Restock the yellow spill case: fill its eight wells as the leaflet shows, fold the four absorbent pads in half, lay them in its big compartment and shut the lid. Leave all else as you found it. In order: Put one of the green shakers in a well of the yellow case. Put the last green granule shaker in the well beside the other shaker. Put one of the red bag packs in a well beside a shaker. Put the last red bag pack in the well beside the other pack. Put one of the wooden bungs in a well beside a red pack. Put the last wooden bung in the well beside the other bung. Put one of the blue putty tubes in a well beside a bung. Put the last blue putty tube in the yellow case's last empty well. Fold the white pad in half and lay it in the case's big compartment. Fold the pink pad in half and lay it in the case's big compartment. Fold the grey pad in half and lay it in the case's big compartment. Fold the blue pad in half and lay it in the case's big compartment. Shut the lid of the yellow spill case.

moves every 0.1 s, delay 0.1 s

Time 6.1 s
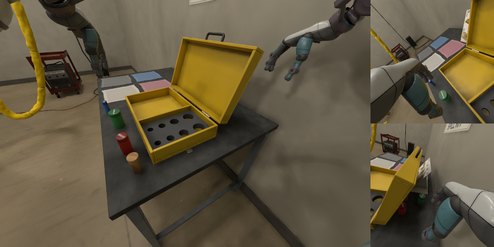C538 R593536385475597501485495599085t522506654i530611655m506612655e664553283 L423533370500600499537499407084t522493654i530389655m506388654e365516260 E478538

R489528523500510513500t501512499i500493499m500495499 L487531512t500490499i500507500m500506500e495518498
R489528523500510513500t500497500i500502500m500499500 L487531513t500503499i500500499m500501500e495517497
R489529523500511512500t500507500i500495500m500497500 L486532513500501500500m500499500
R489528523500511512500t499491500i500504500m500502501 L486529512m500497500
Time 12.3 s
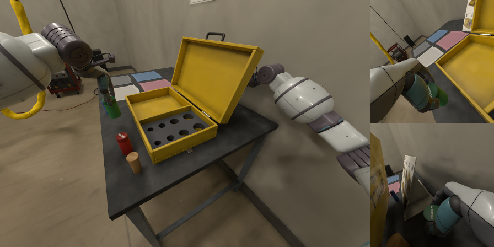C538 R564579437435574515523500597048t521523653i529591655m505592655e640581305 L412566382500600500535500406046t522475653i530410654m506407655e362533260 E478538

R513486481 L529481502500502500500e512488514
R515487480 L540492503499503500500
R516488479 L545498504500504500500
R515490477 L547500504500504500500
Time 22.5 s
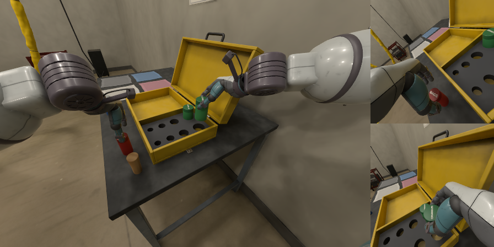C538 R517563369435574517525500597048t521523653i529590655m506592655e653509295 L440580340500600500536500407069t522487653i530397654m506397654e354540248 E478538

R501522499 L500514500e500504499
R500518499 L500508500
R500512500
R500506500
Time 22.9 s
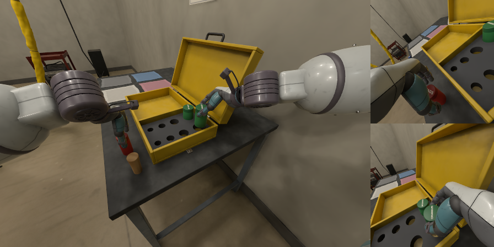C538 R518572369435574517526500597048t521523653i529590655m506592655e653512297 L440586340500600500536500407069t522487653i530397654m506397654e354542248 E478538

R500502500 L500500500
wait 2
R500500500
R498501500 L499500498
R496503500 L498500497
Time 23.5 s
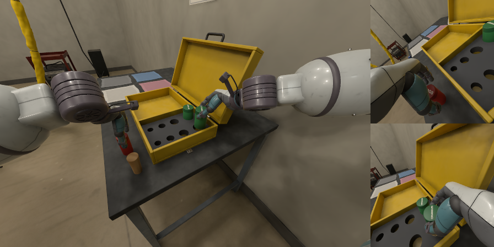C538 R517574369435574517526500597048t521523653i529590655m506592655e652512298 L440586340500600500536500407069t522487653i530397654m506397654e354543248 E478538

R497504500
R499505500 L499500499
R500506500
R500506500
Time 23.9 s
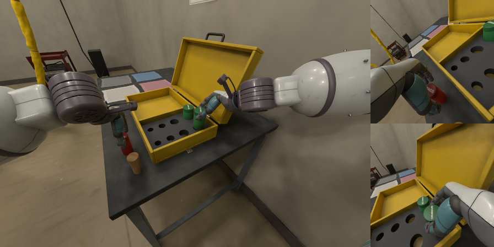C538 R516575369435574517526500597048t521523653i529590655m506592655e651511299 L439586339500600500536500407069t522487653i530397654m506397654e354543247 E478538

R500505500
R500505500
R500505500
R500506500
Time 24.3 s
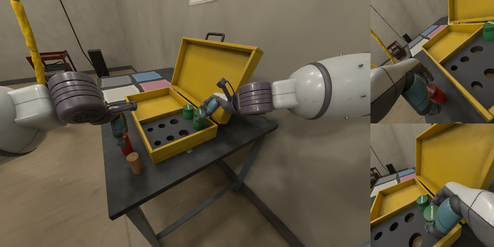C538 R516578370435574517526500597048t521523653i529590655m506592655e651511300 L439586339500600500536500407069t522487653i530397654m506397654e354543247 E478538

R501506499
R501506499
R500505500
R500505500
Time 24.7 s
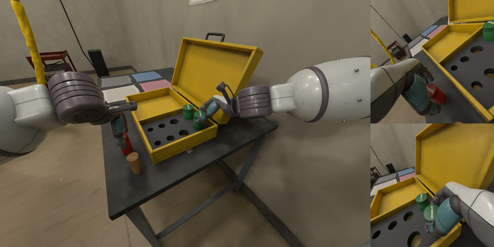C538 R516581369435574517526500597048t521523653i529590655m506592655e651512300 L439586339500600500536500407069t522487653i530397654m506397654e354543247 E478538

R500505500
R500506500
R500506500
R500505499
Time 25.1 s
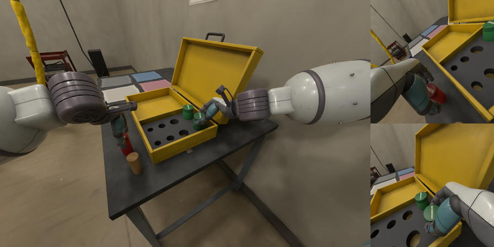C538 R516583370435574517526500597048t521523653i529590655m506592655e650513301 L439586339500600500536500407069t522487653i530397654m506397654e354543247 E478538

R500505499
R500506499
R500500500
hold
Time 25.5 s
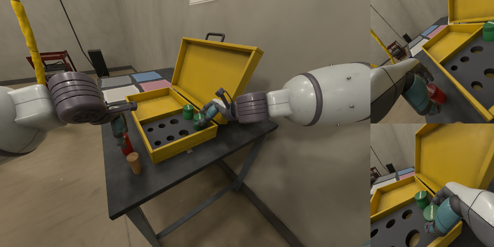C538 R516584370435574518526499597048t522523653i530591655m506592654e650513302 L439586339500600500536500407069t522487653i530397654m506397654e354543247 E478538

R500500500
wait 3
Rt501522496i500486497 Lt500497500i500501500
Rt500510499i500494499m500496499 Lt500494500i500504500m500504500
Rt500499500i499500500m500501500 Lt500491500i500508500m500507500
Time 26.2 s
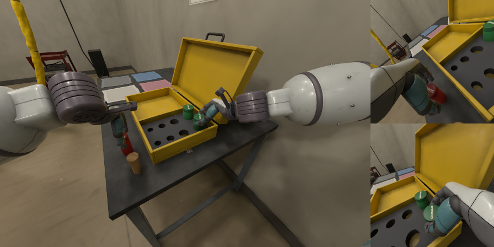C538 R516584370435574517526500597048t522523653i530591655m506592654e650513302 L439586339500600500536500407069t522486653i530397654m506397654e354543247 E478538

Ri500501500 Lt499489500i500510500m500510500
Ri500501500m500501500 Lt499489500i500511500m500511500
Rt500499500 Lt500491500i500511500m500511500
Rt500499500i500501500m500502500 Lt500492500i500510500m500511500
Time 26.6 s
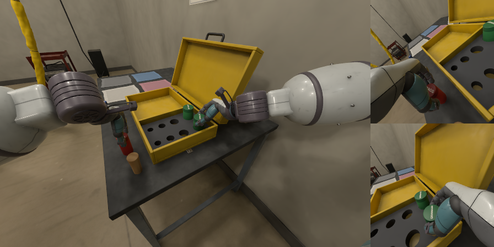C538 R516584370435574517526500597052t522521653i530593655m506594655e650513302 L439586339500600500536500407047t521475653i530408654m506407654e354543247 E478538

Rt500495500i500506500m500506500 Lt500499500i500502500m501500500
Rt499495500i500508500 Lt501492498i500505498m500501499
Rt499497500i500506500m500503500 Lt502482495i500509497m500503498
Rt499500500i500501500 Lt501484496
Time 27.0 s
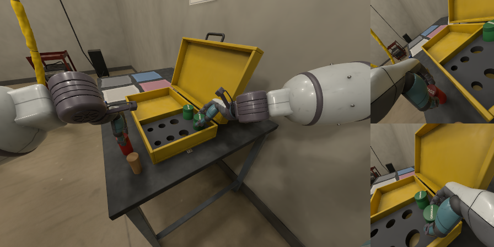C538 R516584370435574517526500597060t522517653i530598655m506599655e650513302 L439586339500600500536500407037t521471653i530414654m506412654e354543247 E478538

Rt500501500m500499500 Lt501487497m500506499
Li499510498
hold
hold
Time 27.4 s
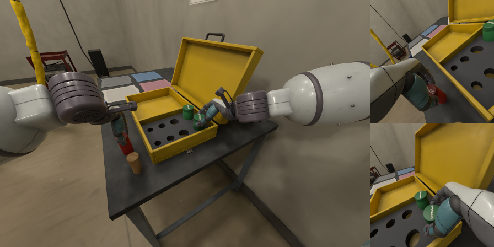C538 R516584370435574517526500597061t521517653i530599655m506599655e650513302 L439587339500600500536500407034t522469652i530414654m505413654e354543247 E478538

R500496500t500498500i500501500m500502500
R500492499
R499486499
R498482499 L500499500
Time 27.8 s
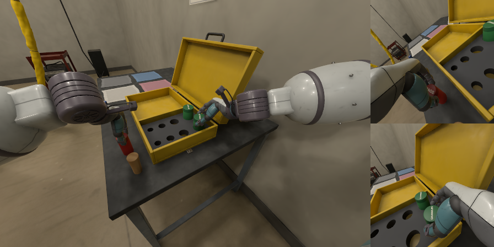C538 R516583369435574517526500597063t521516653i530599655m506600655e650513301 L439587339500600500536500407035t522469652i530415654m505413654e354543247 E478538

R499479498 L500495500
R500476497 L500490500
R502472494 L500483500
R503468491 L500477500
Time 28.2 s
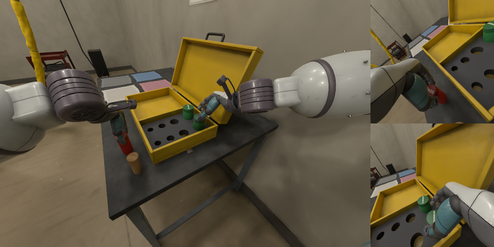C538 R516574369435574517526500597064t521515653i530600655m506601655e651511299 L439585339500600500536500407035t522469652i530415654m505413654e354542247 E478538

R505465488 L501471499t501485497i500511498
R505464488 L501466499t501482496i500513497m501507498e502481503
R507465488 L500464500t501480495i500514497e501479502
R509466488 L500463501e502480503
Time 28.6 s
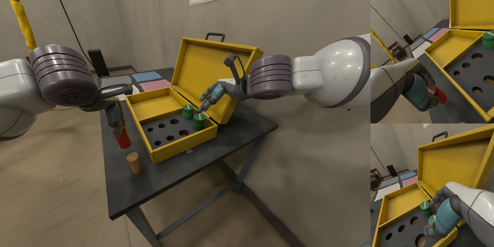C538 R518560364435574517526500597064t521515653i530600655m506601655e655511293 L439574339500600500536500407034t521469653i530415654m505413654e354537248 E478538

R516471486 L503467502t502478494i499515496m500509497e504483506
R522474486500498500500 L507472506500501500500e508483510
R526479485 L515483512500503500500
R527480485500498500500 L523493518500504501500
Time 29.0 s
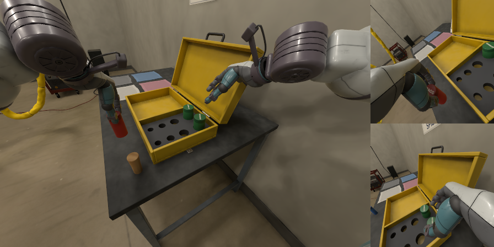C538 R524547358435574517525500597064t521515653i530600655m506601655e662522286 L440559340500600500535500406034t521469653i530416654m505414654e356529251 E478538

R528481485499497500500 L526499522500504500500
R528482487 L527500524500504500500
R531488492500498500500 L527501523500504500500e519497525
R533495498 L527500522500504500500
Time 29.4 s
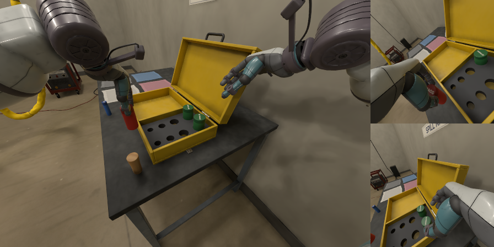C538 R536539352435574515522500597064t521515653i530600655m506601655e665547281 L450558348500600500530500404034t521469653i530416654m505414654e363528261 E478538

R536502504500499501500 L527500523500504500500
R537506507 L527500523501504500500
R538508509 L527501523501504500500
R537507509500499500500 L527500522501504500500e522496521
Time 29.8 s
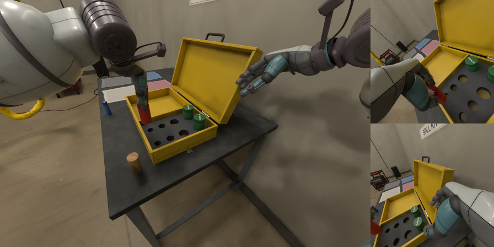C538 R550539352434573514521500598064t521515653i530600655m506601655e662571277 L461558358500600499524499403034t521469653i530416654m505414654e372527272 E478538

R537507508 L527500522501504500500
R537509508500499500500 L527499522501505500500
R534512510500497501500e494525484 L527500523500505499500
R529516513500494501500e494522486 L526500523500504499500
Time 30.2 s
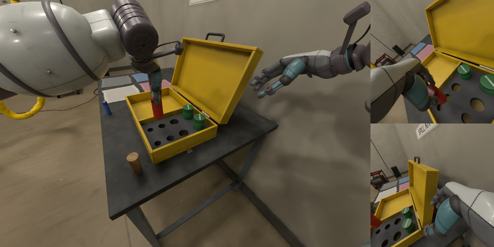C538 R566542356433573513520500598064t521515653i530600655m506601655e658587271 L473558368499600500518500402034t521469653i530416654m505414654e381526281 E478538

R522522517500490501500 L526501522501504500500
R516527520500486501500 L525502521501504500500
R514531522500484502500 L520507517501503500500e516501511
R512531522500484502500 L512513511
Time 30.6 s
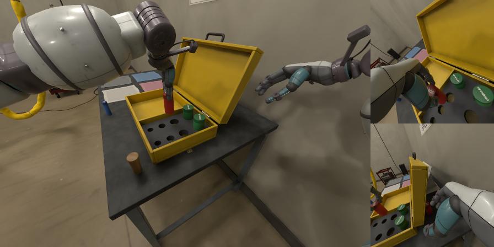C538 R576551362431572503505500600064t521515653i530600655m506601655e656595266 L484559377500600499512499401034t521469653i530416654m505414654e392527288 E478538

R507528522500485502500 L505518505
R500524523501487501500 L501522501
R491519524501490500500 L499524499
R484515525500493500500 L499523500
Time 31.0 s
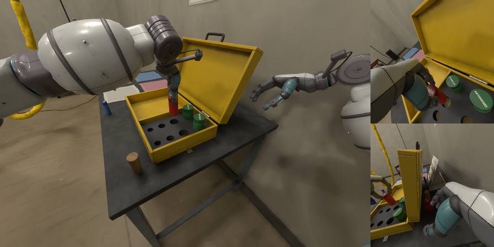C538 R579562371430570488483500599064t521515653i530600655m506601655e654597269 L487565380499600500511500401034t521469653i530416654m505414654e394530290 E478538

R481513525500494500500 L500517500
R480513525500495500500 L500513500e498505499
R480513525501495500500
R480513525501495500500
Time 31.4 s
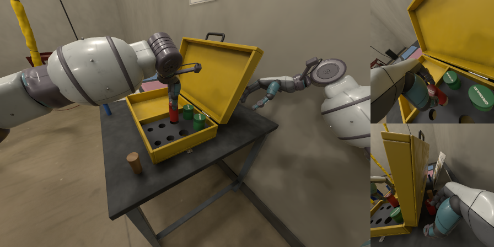C538 R571568381432571480472501596064t521515653i530600655m506601655e654591277 L487573380500600500511500401034t521469653i530416654m505414654e393534290 E478538

R480511525501495501500
R480509524500495501500e487496526 L500500500
R480507524500496500500
R480505523501497500500
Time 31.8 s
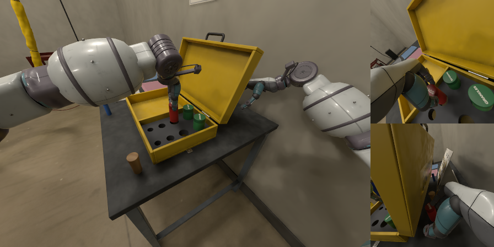C538 R563573391434570474464500593064t521515653i530600655m506601655e650587287 L487574380500600500511500401034t521469653i530416654m505414654e393534290 E478538

R481504522501497500500
R482505519500497500500
R486508513500498500500
R490511506501498500500
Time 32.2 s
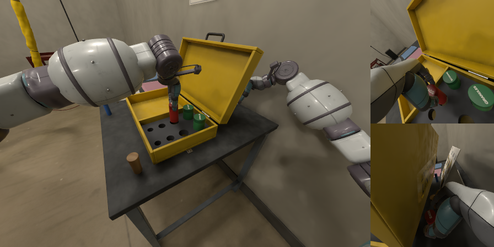C538 R555576400436570470459501591064t521515653i530600655m506601655e643587298 L487574380500600500511500401034t521469653i530416654m505414654e393534290 E478538

R495508502
hold
R500500500
hold
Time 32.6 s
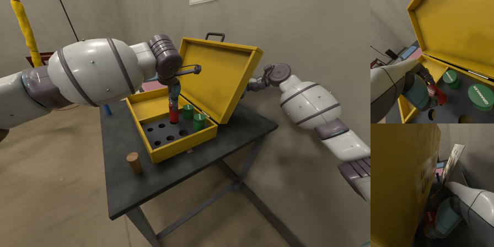C538 R553579402436571469457500590064t521515653i530600655m506601655e640589300 L487574380500600500511500401034t521469653i530416654m505414654e393534290 E478538

hold
R499502500 L500501499
R498503500500499500500 L500502498
R497505500500498500500 L500503498
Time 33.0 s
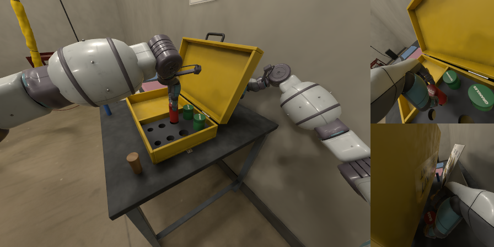C538 R553579402436571470457500590064t521515653i530600655m506601655e640589300 L487574380500600500511500401034t521469653i530416654m505414654e393534290 E478538

R497505501500498500500 L500505499
R497505501500498500500 L500506500
R497505501 L500506500
R497505500500499500500 L500505500
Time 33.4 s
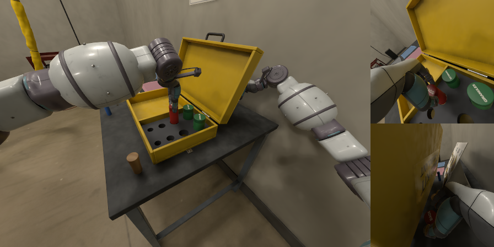C538 R551581402437571468455500589064t521515653i530600655m506601655e639590301 L487576379500600500511500401034t521469653i530416654m505414654e393535290 E478538

R497505499 L500505500t503478495
R498505499 L500505500
R499505499 L500506500
R499505499 L500506500
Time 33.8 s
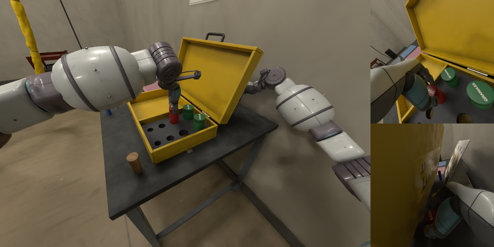C538 R550583402437571467454500589064t521515653i530600655m506601655e638591301 L487578379500600500511500401034t521469653i530416654m505414654e393537290 E478538

R498505499 L500506500
R498506499 L500505500
R498506499 L500506500
R499505499 L500506500
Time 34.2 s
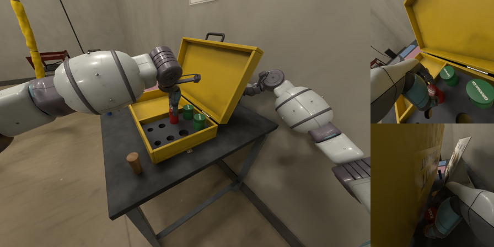C538 R550586402437571467454500589064t521515653i530600655m506601655e638592300 L487581379500600500511500401034t521469653i530416654m505414654e393538290 E478538

R499505499 L500506500
R499503499 L500505500
L500505500
L500506500e500500500
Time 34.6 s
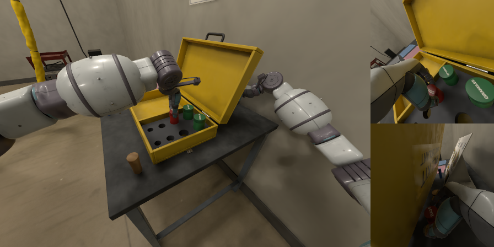C538 R549588401437571467454500589064t521515653i530600655m506601655e638593299 L487583379500600500511500401034t521469653i530416654m505414654e393540290 E478538

L500506500
L500500500
hold
hold
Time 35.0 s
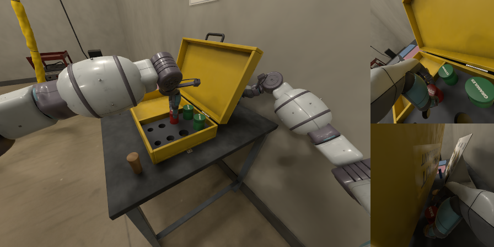C538 R549587401437571467454500589064t521515653i530600655m506601655e638593299 L487584380500600500511500401034t521469653i530416654m505414654e393540290 E478538

hold
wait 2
Rt500501500i500499500m500499500 Lt502480495i500513497m501508498
Rt500505500i500496500m500496500 Lt501491498i500506499m500503499
Rt500508500i500492500m500492500 Lt500501500i499500500m499500500
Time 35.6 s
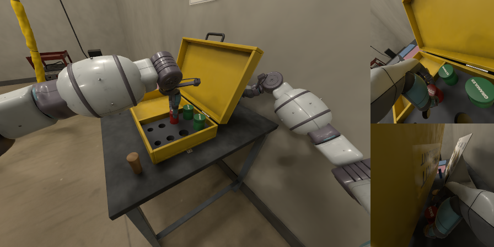C538 R549587401437571467454500589064t521516653i530599655m506600655e638593299 L487584379500600500511500401034t521469653i530415654m505414654e393540290 E478538

Rt500511500i500490500m500490500 Li500499500m500499500
Rt500511500i500489500m500489500
Rt500510500i500489500m500489500 Lt500501500i500499500m501499500
Rt500509500m500489500 Li500498500m500498500
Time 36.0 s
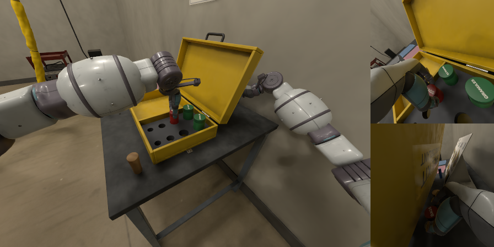C538 R549587401437571467454500589041t521527653i530588655m506588655e638593299 L487584379500600500511500401038t521471653i530414655m505412654e393540290 E478538

Rt500503499i500495499m500499499 Lt500506500i500494500m500494500
Rt501513497i500491497m500498498 Lt500510500i500490500m500490500
Rt502522494i499486496m501496497 Li500491500
Rt502524494i499486496m501494498
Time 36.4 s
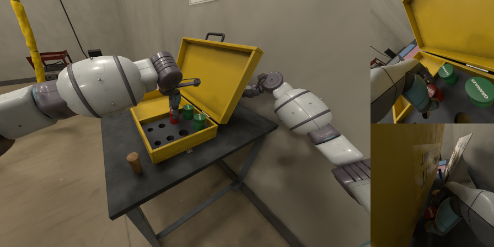C538 R549587401437571467454500589038t522527653i530585655m506586654e638593299 L487584379500600500511500401052t521478653i530406655m505404654e393540290 E478538

Rt502525494i499483496m500492498 Lm501500500
Rt502524494
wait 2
R501497501 L499497499
R502493501 L499493499
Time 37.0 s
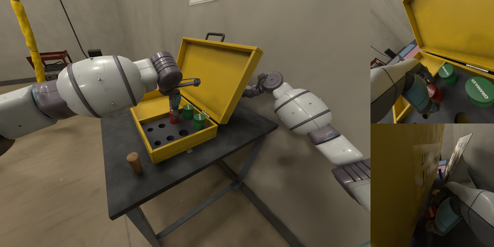C538 R549587401437571467454500589036t521528653i530585655m505586654e638593299 L487584379500600500511500401058t521482653i530403655m506403654e393540290 E478538

R504486502 L500487500
R507483501 L500481500
R512482497500502500500 L500473499
R516483492500505500500 L498469496
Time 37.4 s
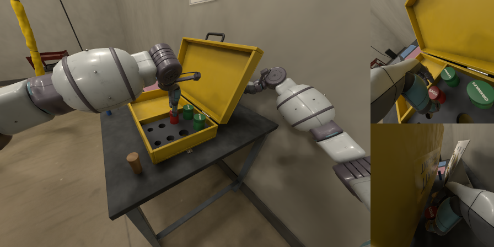C538 R551582402437571468454500589036t521528653i530585655m505586654e638591300 L487577379500600500511500401058t521482653i530403655m506403654e393537290 E478538

R520484486500507500500 L494475486500499500500
R523485482500507500500 L489485477500498500500e486490490
R523485478500507500500 L485494470500496500500e479494485
R522485475500507500500 L483499467499496500500e477498483
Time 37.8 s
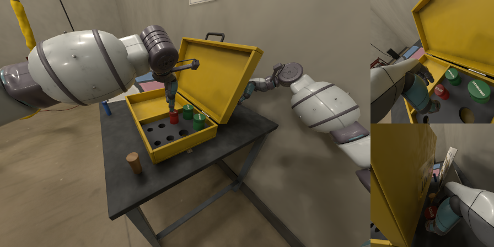C538 R560575396434571474463499593036t521528653i530585655m505586654e647587293 L483568373500600501513501401058t521482653i530403655m506403654e389533287 E478538

R522486472499507500500 L483502465499496500500e478501483
R523486471499506500500 L482502465499496500500e478501482
R523486470499505500500 L482502465499496500500e478500481
R522486470500505500500 L482502465499496500500
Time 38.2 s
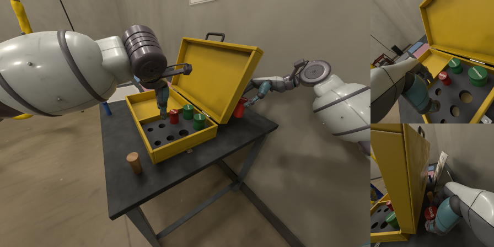C538 R569569385432570481473499596036t521528653i530585655m505586654e655587280 L476569358500600501519501402058t521482653i530403655m506403654e380532280 E478538

R522486470499506499500 L483502464499495500500
R520485471499506499500 L483502464498495500500
R514481473499507500500 L483502465498496501500
R505477474499510500500 L482502465499496501500e482498480
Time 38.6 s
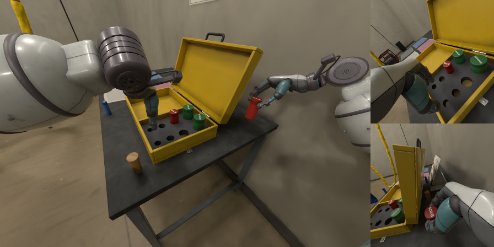C538 R578563373430571488483499598036t521528653i530585655m505586654e656594269 L469569343501600501525500403058t521482653i530403655m506403654e371533272 E478538

R496473476499512499500 L482502465499496500500e483497479
R489470477500514499500 L482501465499496500500e482498478
R486469478500515500500 L482502465499496500500e485501479
R485470479500514500500 L483503466499496500500e484501478
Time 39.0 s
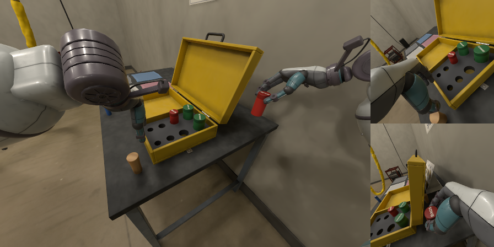C538 R576551363429571502502499600036t521528653i530585655m505586654e657595265 L462570329501600501530501405058t521482653i530402655m506403654e364533263 E478538

R480475482499510500500 L485506470499496500500e488502481
R473481485499506500500t501524494m501492498 L488509477499497501500e490503485
R468487489 L493515487e494505491
R465491491 L498519496
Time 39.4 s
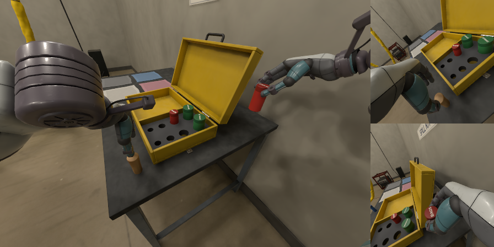C538 R567542356430570511516500599036t521528653i530585655m505586655e659588267 L456573317500600501535501406058t521482653i530403655m506403654e358534254 E478538

R463492492500498500500 L500518500499500500500
R463492491 L500513500
R463492490500498500500 L500506500
R463491490
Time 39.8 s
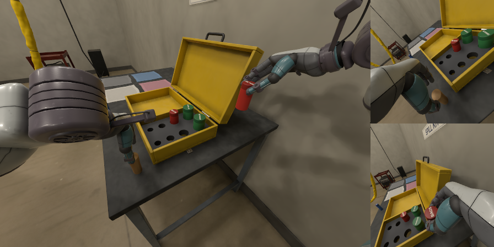C538 R551538352430571510514500599036t521528653i530584655m506586655e662576273 L456579317500600500535500406058t521482653i530403655m506403654e357538253 E478538

R463494494500497500500 L500500500
R463498497500495501500
R464503503500492501500
R464507507500489501500
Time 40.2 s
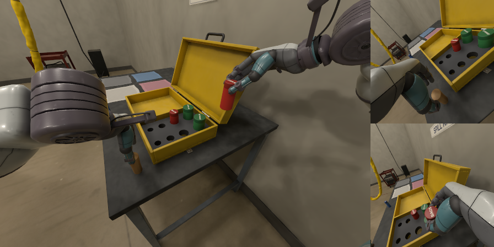C538 R535537350430571506508500600036t521528653i530584655m506586655e665557279 L456579317500600500535500406058t521482653i530403655m506403654e357538253 E478538

R464509510500488501500
R464509510500488501500
R464509510500488501500
R464510510500488501500
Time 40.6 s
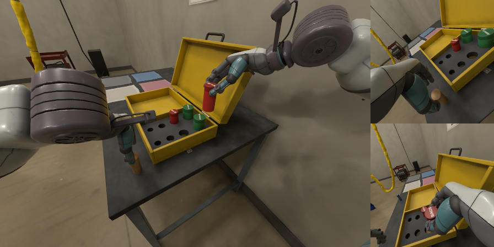C538 R520540353430571493491501600036t521528653i530584655m506586655e664533284 L456579317500600500535500406058t521482653i530403655m506403654e357538253 E478538

R467513510501488501500
R472517511501488501500
R477521510500489502500
R481524510500490502500
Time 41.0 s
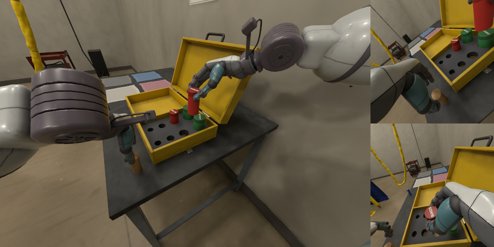C538 R507547356433571481473500596036t521528653i530584655m506586655e656508290 L456579317500600500535500406058t521482653i530403655m506403654e357538253 E478538

R484525509500492501500
R486525508500493501500
R490525505501495501500
R496526503
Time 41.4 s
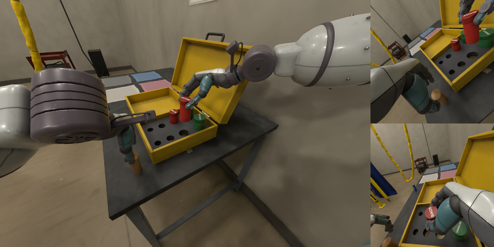C538 R500557359435571473462501593036t521528653i530584655m506586655e649502299 L456579317500600500535500406058t521482653i530403655m506403654e357538253 E478538

R500525501500499500500
R501524500
R500525500
R500525500
